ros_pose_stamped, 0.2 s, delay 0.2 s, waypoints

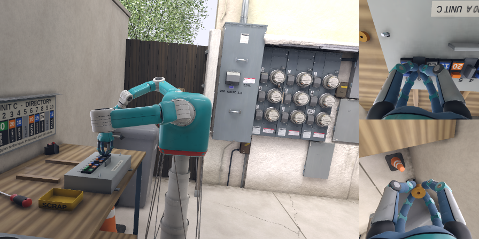R 499 -385 183, 44 -11 -89, 44 -84 32, 20, tips 0 -18 123, 16 0 123, 0 16 123, -18 0 122. L 414 71 90, 3 -4 -100, -67 74 -5, 7, tips 0 9 122, 11 0 122, 0 -12 122, -10 0 122. Base. Camera 51 1288 521, -2 -99 -17, -100 0 9
right_pose: {position: {x: 0.4993, y: -0.3851, z: 0.1827}, orientation: {x: 0.937, y: 0.260, z: 0.203, w: 0.115}}
right_gripper: {position: 0.0204}
right_thumb: {thumb_x: 0.0000, thumb_y: -0.0178, thumb_z: 0.1225}
right_index: {index_x: 0.0162, index_y: 0.0000, index_z: 0.1227}
right_middle: {middle_x: 0.0000, middle_y: 0.0160, middle_z: 0.1226}
right_ring: {ring_x: -0.0177, ring_y: 0.0000, ring_z: 0.1223}
left_pose: {position: {x: 0.4143, y: 0.0710, z: 0.0904}, orientation: {x: -0.359, y: 0.933, z: -0.024, w: 0.007}}
left_gripper: {position: 0.0071}
left_thumb: {thumb_x: 0.0000, thumb_y: 0.0088, thumb_z: 0.1217}
left_index: {index_x: 0.0115, index_y: 0.0000, index_z: 0.1223}
left_middle: {middle_x: 0.0000, middle_y: -0.0117, middle_z: 0.1221}
left_ring: {ring_x: -0.0104, ring_y: 0.0000, ring_z: 0.1221}
base: {forward: 0.0000, left: 0.0000, turn_left: 0.000}

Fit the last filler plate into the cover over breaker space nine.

right_pose: {position: {x: 0.5016, y: -0.3857, z: 0.1817}, orientation: {x: 0.938, y: 0.260, z: 0.197, w: 0.113}}
right_gripper: {position: 0.0059}
right_thumb: {thumb_x: 0.0000, thumb_y: 0.0044, thumb_z: 0.1094}
right_index: {index_x: -0.0178, index_y: 0.0020, index_z: 0.0967}
right_middle: {middle_x: -0.0020, middle_y: -0.0180, middle_z: 0.0956}
right_ring: {ring_x: 0.0153, ring_y: 0.0030, ring_z: 0.0983}
left_pose: {position: {x: 0.4135, y: 0.0703, z: 0.0932}, orientation: {x: -0.358, y: 0.933, z: -0.019, w: 0.000}}
left_gripper: {position: 0.0000}
left_thumb: {thumb_x: 0.0000, thumb_y: -0.0200, thumb_z: 0.0969}
left_index: {index_x: -0.0283, index_y: 0.0000, index_z: 0.0825}
left_middle: {middle_x: 0.0000, middle_y: 0.0273, middle_z: 0.0832}
left_ring: {ring_x: 0.0284, ring_y: 0.0000, ring_z: 0.0821}
base: {forward: 0.0000, left: 0.0000, turn_left: -0.001}
